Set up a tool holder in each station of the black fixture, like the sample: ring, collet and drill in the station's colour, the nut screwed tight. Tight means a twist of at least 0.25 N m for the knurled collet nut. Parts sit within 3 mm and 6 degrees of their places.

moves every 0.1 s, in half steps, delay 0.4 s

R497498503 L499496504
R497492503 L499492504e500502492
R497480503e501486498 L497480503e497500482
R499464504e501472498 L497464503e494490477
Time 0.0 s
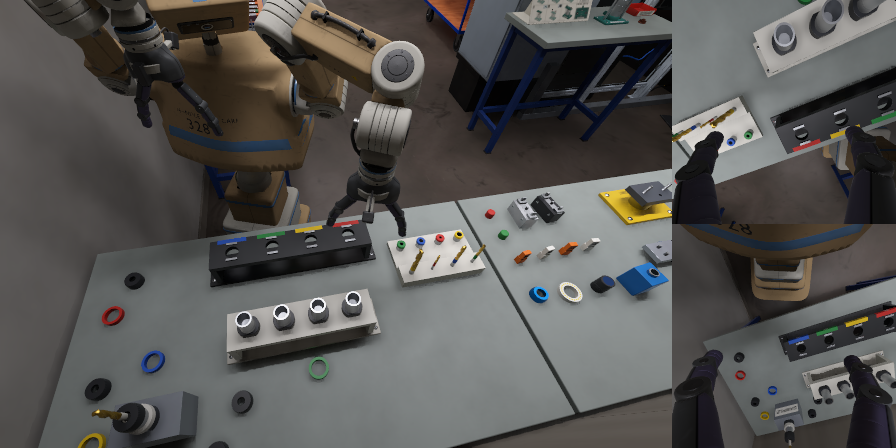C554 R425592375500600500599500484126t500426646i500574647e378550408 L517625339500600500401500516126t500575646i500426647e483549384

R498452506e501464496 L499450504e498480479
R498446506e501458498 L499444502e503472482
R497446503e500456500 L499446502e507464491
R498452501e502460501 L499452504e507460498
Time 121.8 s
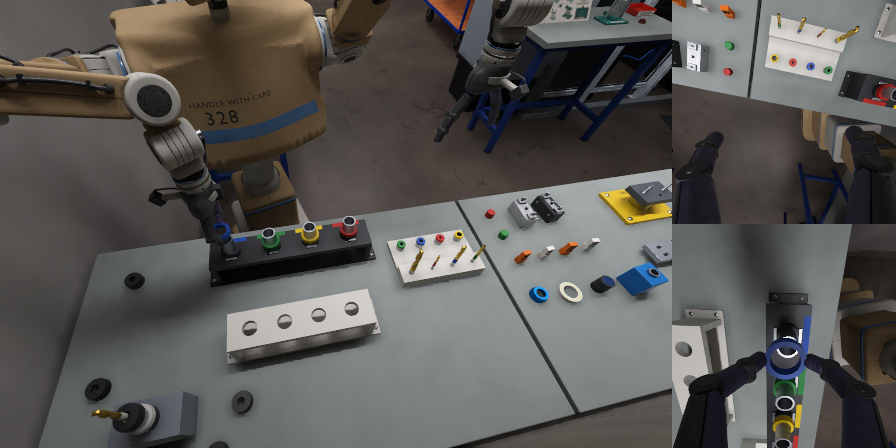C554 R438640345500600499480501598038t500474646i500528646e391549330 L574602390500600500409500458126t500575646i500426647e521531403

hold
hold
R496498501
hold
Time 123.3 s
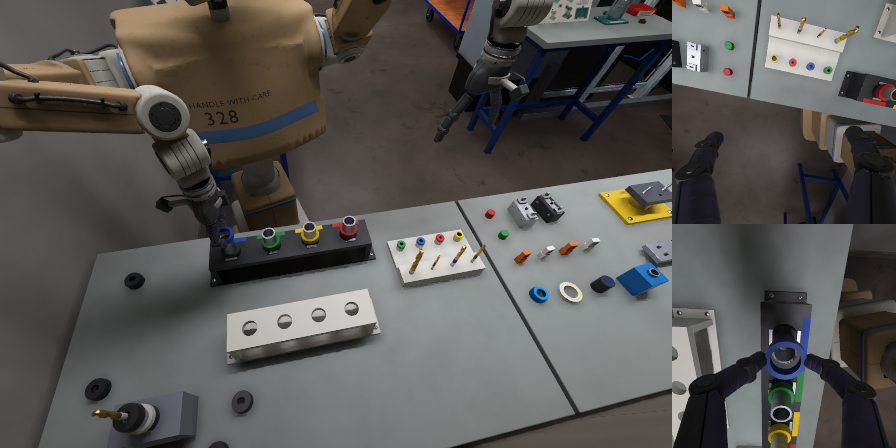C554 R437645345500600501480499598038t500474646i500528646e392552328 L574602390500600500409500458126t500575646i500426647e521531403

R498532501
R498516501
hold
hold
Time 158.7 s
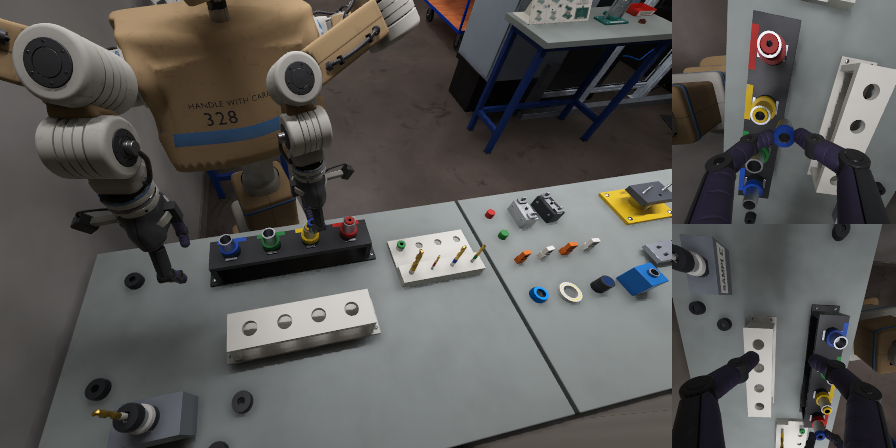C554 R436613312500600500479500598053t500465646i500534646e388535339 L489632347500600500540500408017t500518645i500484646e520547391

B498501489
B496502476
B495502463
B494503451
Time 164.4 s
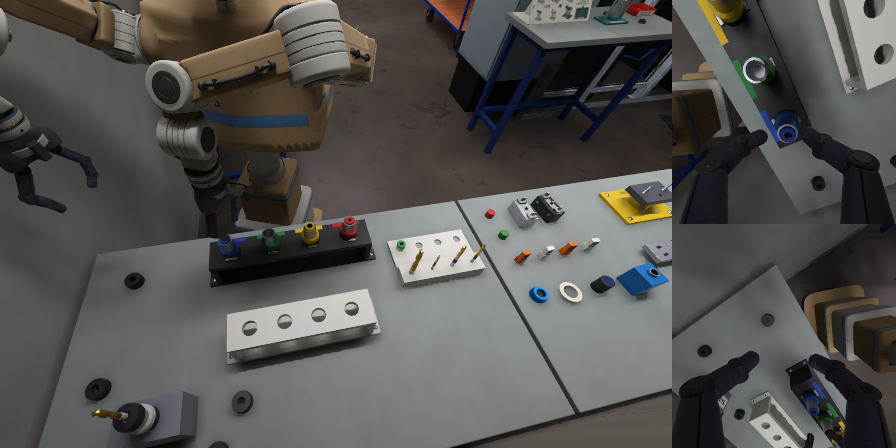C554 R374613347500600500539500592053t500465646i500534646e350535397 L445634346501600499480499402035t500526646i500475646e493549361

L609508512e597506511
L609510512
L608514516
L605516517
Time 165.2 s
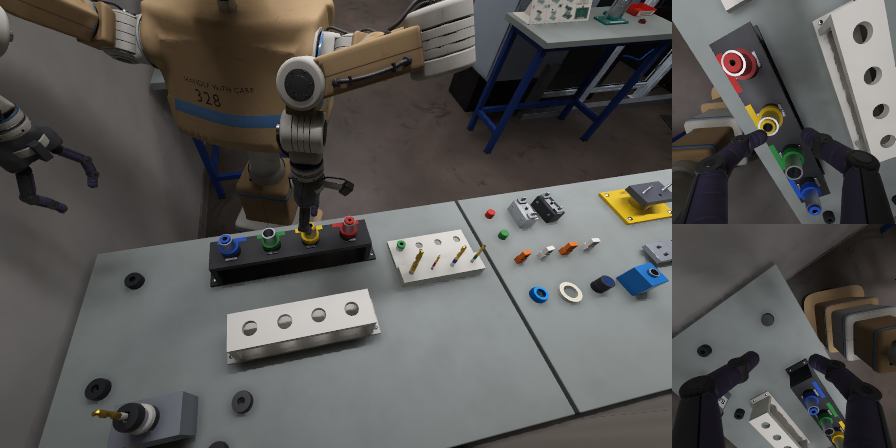C554 R374613347500600500539500592053t500465646i500534646e350535397 L494635350500600500480500402035t500526646i500475646e542548367

L598526521500500500500e572542556
L599532524e567554558
L595538523e560556559
L591544524e546556557
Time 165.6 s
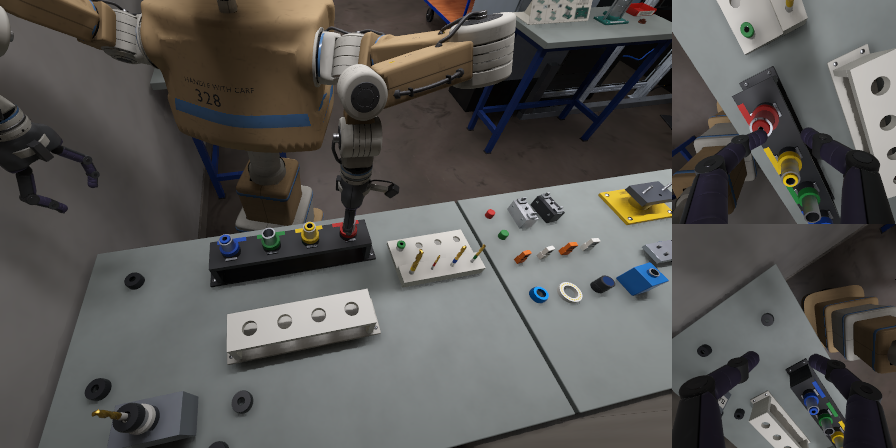C554 R374613347500600500539500592053t500465646i500534646e350535397 L516640353500600500480500402035t500526646i500475646e561556377

L585552522e537552554
L569564520e525552543
L552570515e520552531
L530562511e509536513
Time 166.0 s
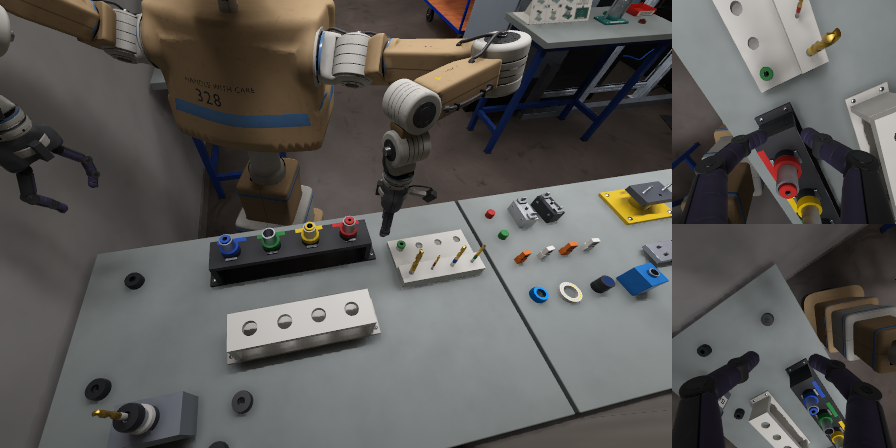C554 R374613347500600500539500592053t500465646i500534646e350535397 L534648357499600500480500402035t500526646i500475646e573565388

L511544505499498498500e501516498
L502522501e498506491
hold
hold
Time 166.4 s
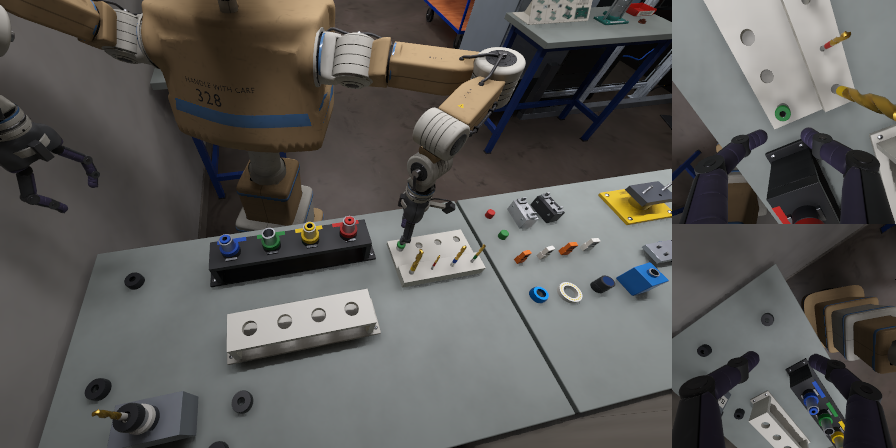C554 R374613347500600500539500592053t500465646i500534646e350535397 L548662361499600501480501402035t500526646i500475646e580578398

hold
hold
hold
L497496503
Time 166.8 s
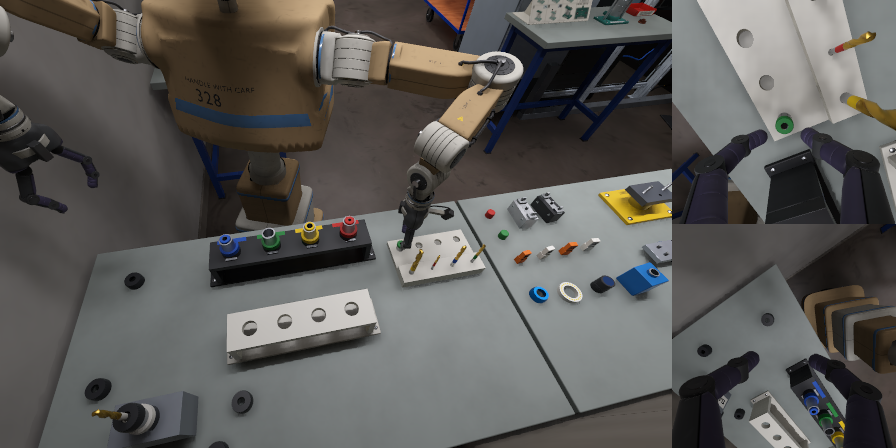C554 R374613347500600500539500592053t500465646i500534646e350535397 L549667361500600500481500402035t500526646i500475646e580580398

L493496502
hold
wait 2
L501514502
L501532502
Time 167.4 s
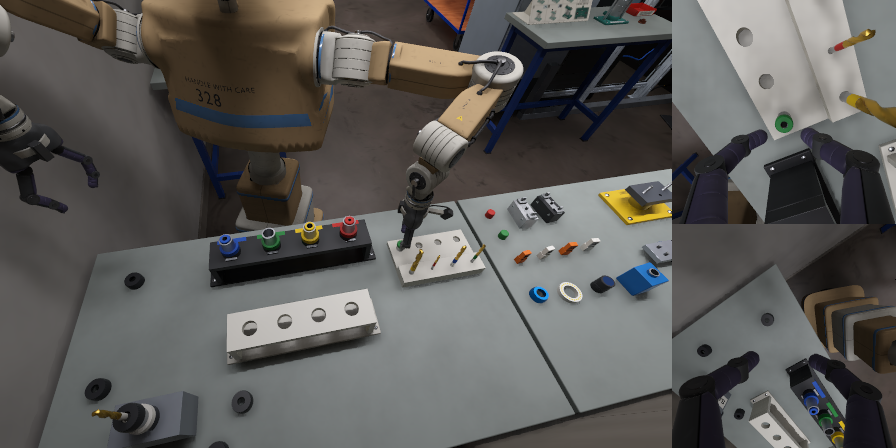C554 R374613347500600500539500592053t500465646i500534646e350535397 L548667360500600500481500402035t500526646i500475646e580580398

L501536502
L499528502e497510489
L498514501e498508491
L498502501e500504494
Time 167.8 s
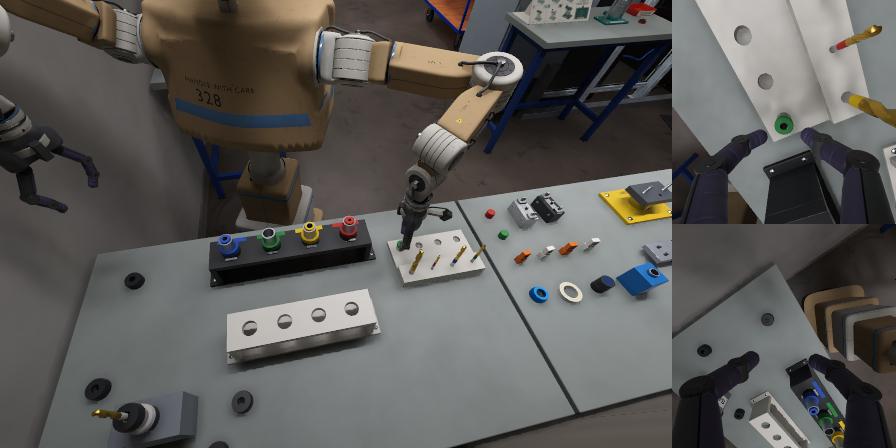C554 R374613347500600500539500592053t500465646i500534646e350535397 L548671361500600501481500402035t500526646i500475646e580580397

Le499500498
Lt500496500i500504500
hold
Lt500496500i500504500
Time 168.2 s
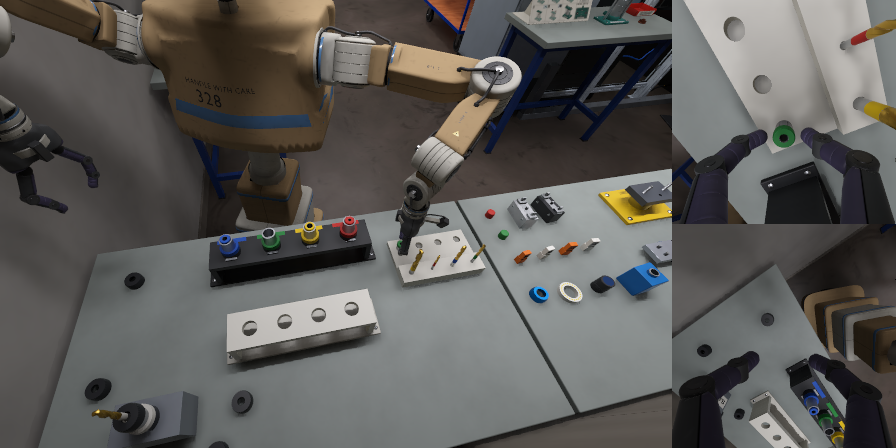C554 R374613347500600500539500592053t500465646i500534646e350535397 L548675360500600500481500402035t500526646i500475646e579582396

Lt500496500i500504500
Lt500496500i500504500
Lt500496500i500504500
Lt500496500i500504500
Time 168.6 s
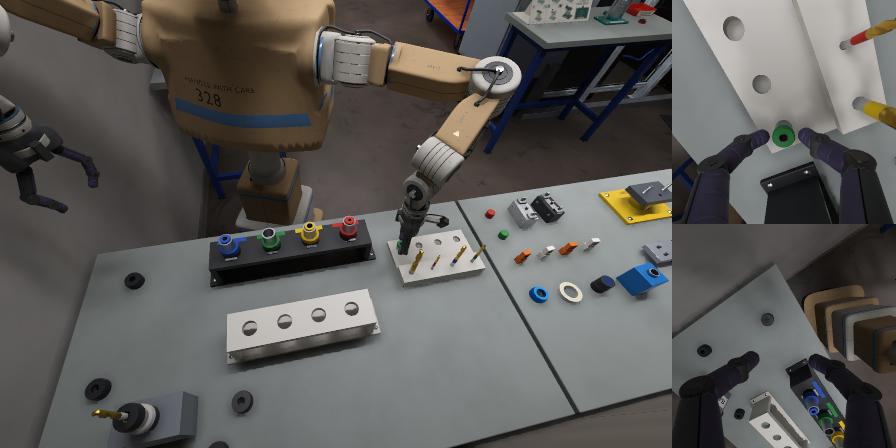C554 R374613347500600500539500592053t500465646i500534646e350535397 L548675360500600500481500402028t500522646i500478646e580582396

Lt500496500i500504500
Lt500498499i500503499
Lt500493497i500512496
Lt500487494i500520491
Lt500486494i500522490
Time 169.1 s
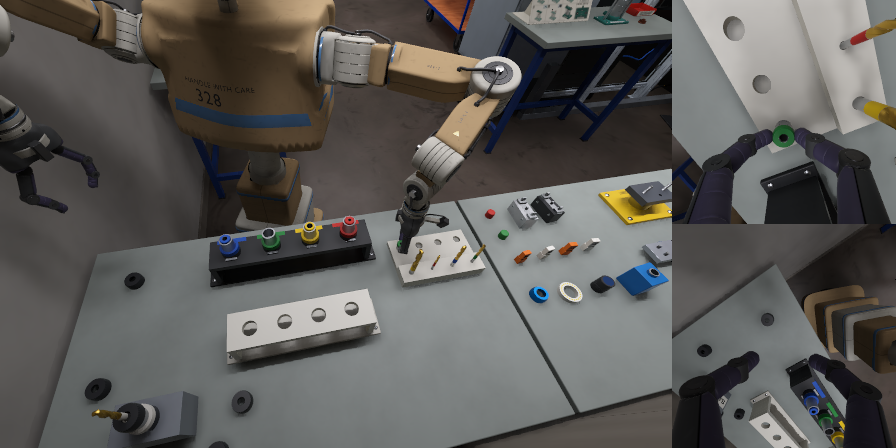C554 R374613347500600500539500592053t500465646i500534646e350535397 L548675360500600500481500402019t500518646i500482647e580582396

Lt500485494
Li500521491
hold
hold
L499484504
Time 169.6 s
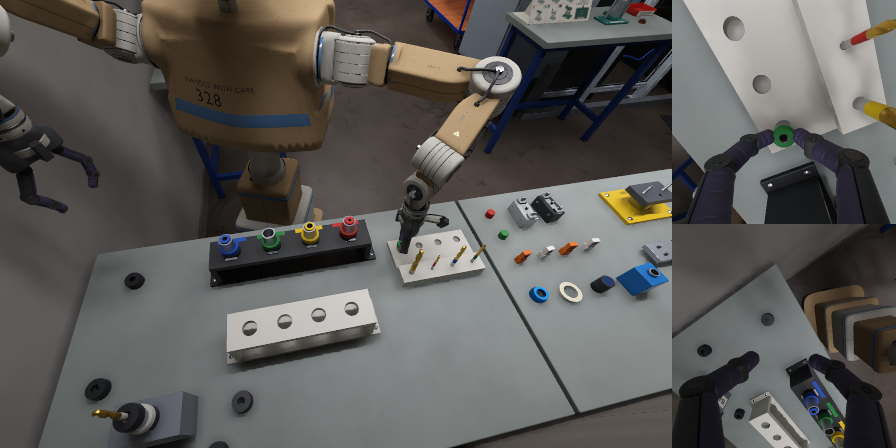C554 R374613347500600500539500592053t500465646i500534646e350535397 L548675360500600500481500402017t500517645i500484646e580582396

L499470504
L496452501
L492440500
L486434498
Re505502495 L480436496e490464483
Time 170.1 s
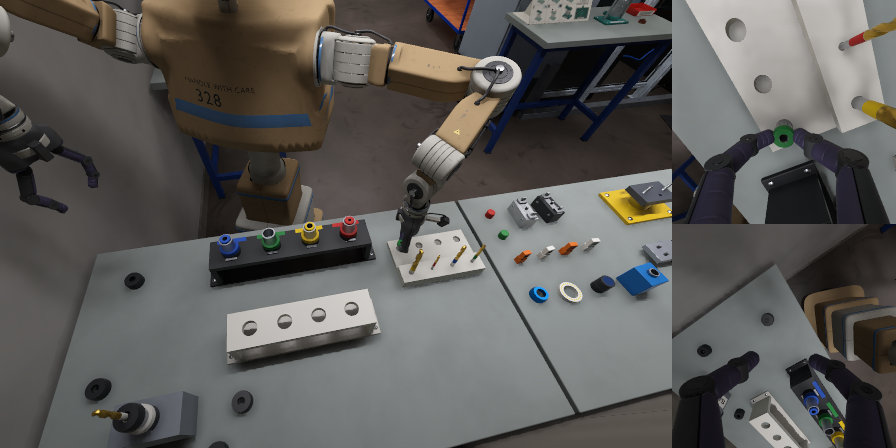C554 R374613347500600500539500592053t500465646i500534646e350535397 L549673361500600500481500402016t500517645i500484646e580582397

L471436494e486446475
L461430491e480438469
L450432492
L439434489
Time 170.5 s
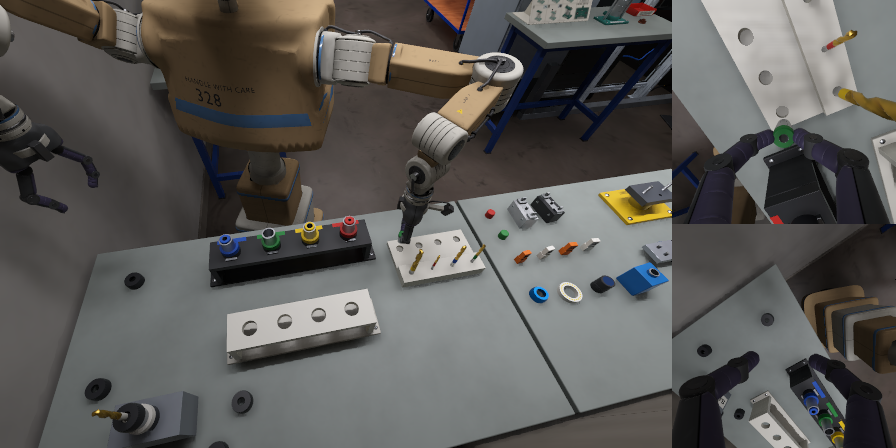C554 R374613347500600500539500592053t500465646i500534646e350535397 L546660360500600500481500402016t500517645i500484646e580578397

L429442488e455430454
L421448486e443428451
L413454486e437436449
L408460487e433444452
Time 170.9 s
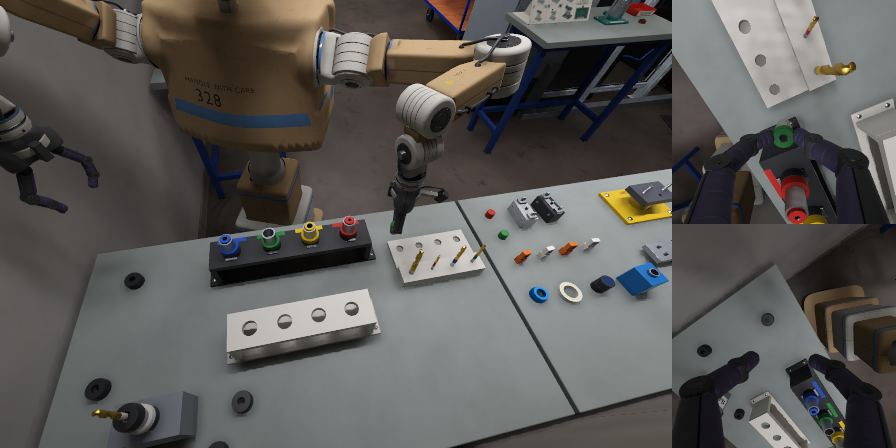C554 R374613347500600500539500592053t500465646i500534646e350535397 L536646357500600500481500402016t500517645i500484646e575565391

L404464487501502502500e427454450
L399468488e422460453
L396474492
L396476493
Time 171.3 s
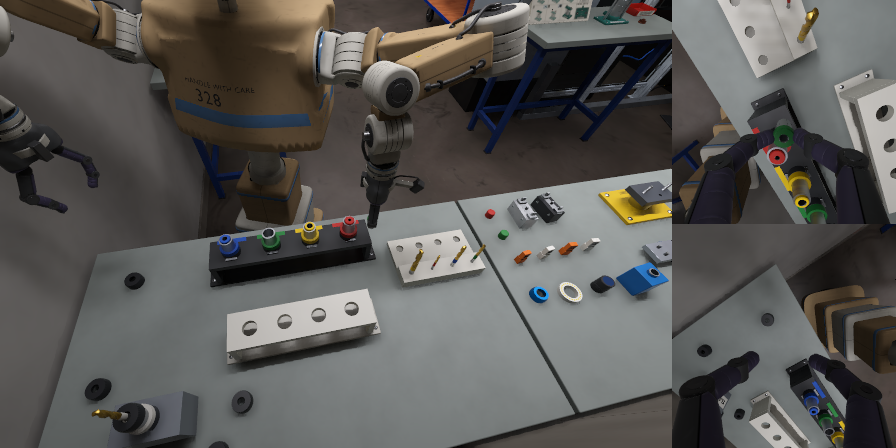C554 R374613347500600500539500592053t500465646i500534646e350535397 L519637354501600500481500402016t500517645i500484646e562551381

L396478493
L395482495
L395486497
L394492499e405490477
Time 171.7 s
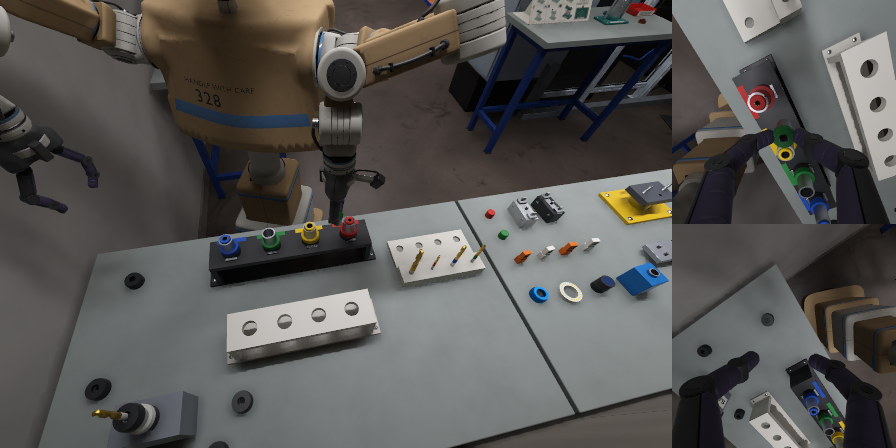C554 R374613347500600500539500592053t500465646i500534646e350535397 L498631351501600501480501402016t500517645i500484646e544543371

L403506504
L415522505
L439534503
L470540502
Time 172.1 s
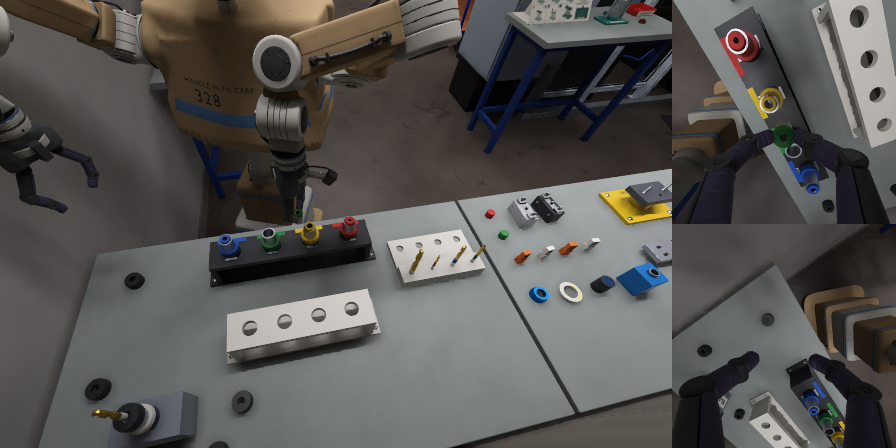C554 R374613347500600500539500592053t500465646i500534646e350535397 L475629350501600501480501402016t500517645i500484646e524540365

L493530502
L501512502
hold
hold
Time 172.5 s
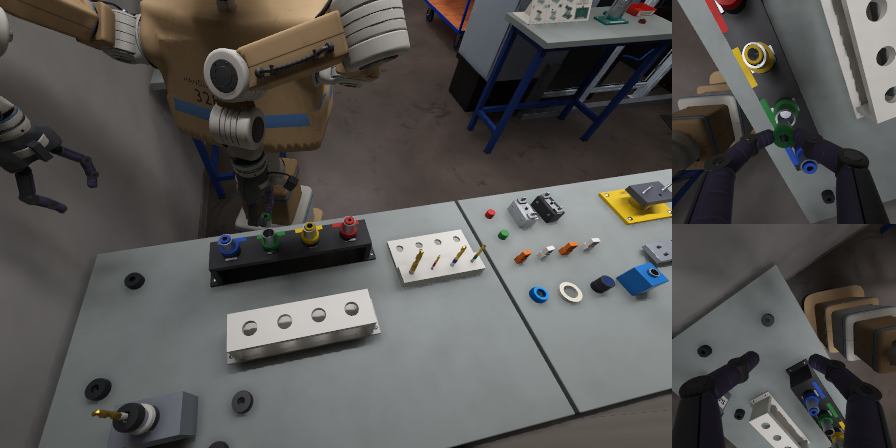C554 R374613347500600500539500592053t500465646i500534646e350535397 L462634351501600501480501402016t500517645i500484646e512542362

hold
hold
hold
L505498504
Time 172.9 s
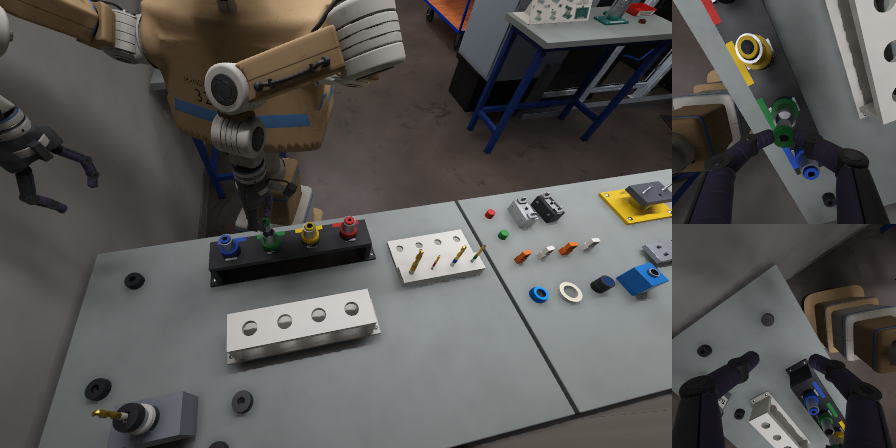C554 R374613347500600500539500592053t500465646i500534646e350535397 L461638351500600501480501402016t500517645i500484646e511545361

hold
hold
hold
L500508500498500501500
L500518500496500501500
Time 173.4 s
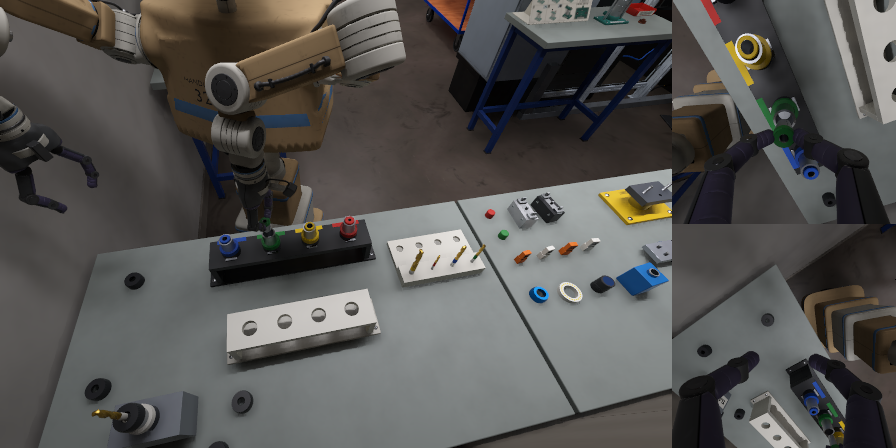C554 R374613347500600500539500592053t500465646i500534646e350535397 L462638351500600501480501402016t500517645i500484646e511545361

L499524502
L499524502
L501524502
L501522502
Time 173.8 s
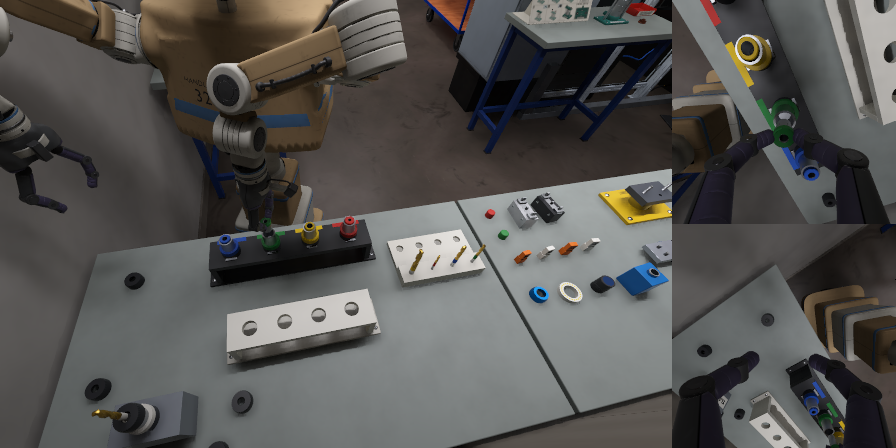C554 R374613347500600500539500592053t500465646i500534646e350535397 L462639351499600500480499402016t500517645i500484646e511546360

L501512502
L501502502
hold
hold
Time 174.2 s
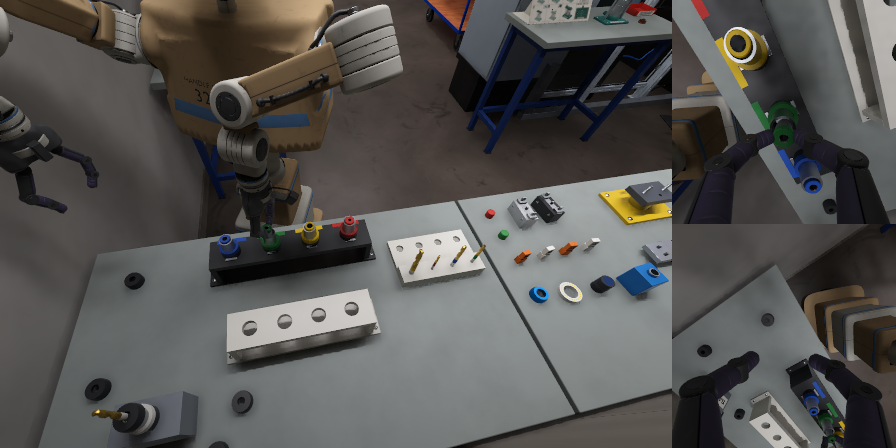C554 R374613347500600500539500592053t500465646i500534646e350535397 L462644350499600499480499402016t500517645i500484646e510549358

Lt500493497i500511496
Lt500499500i500501500
Lt500502500i500498500
Lt500504500i500495500
Lt500505499i500493500
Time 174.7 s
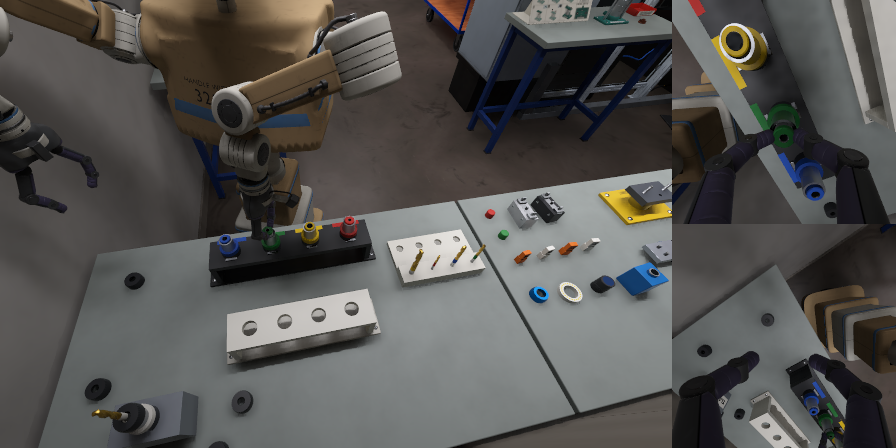C554 R374613347500600500539500592053t500465646i500534646e350535397 L462646350499600499480499402017t500517645i500484646e510550358

Lt500506500i500492501
Lt500504500i500495501
hold
hold
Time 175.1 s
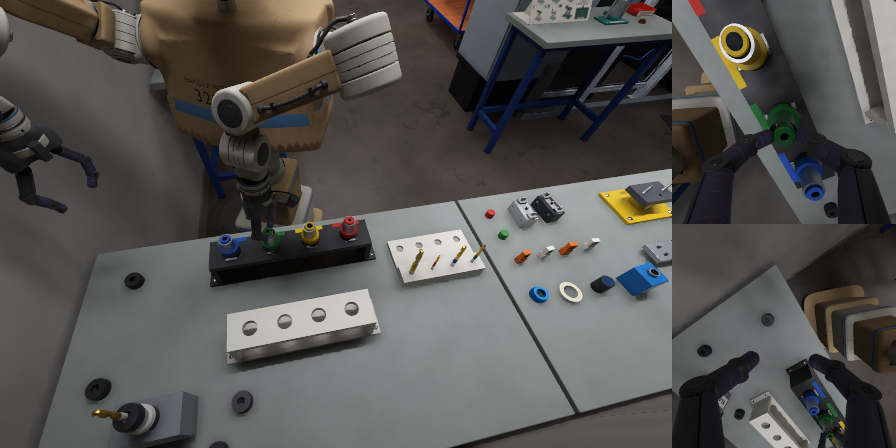C554 R374613347500600500539500592053t500465646i500534646e350535397 L462646350499600499480499402025t500521646i500480646e510550358

hold
R501516498500494500500 L501478502
R500536494500488500500 L502454501
R497560487500480500500 L509426490
R497578482500472500500 L519408478
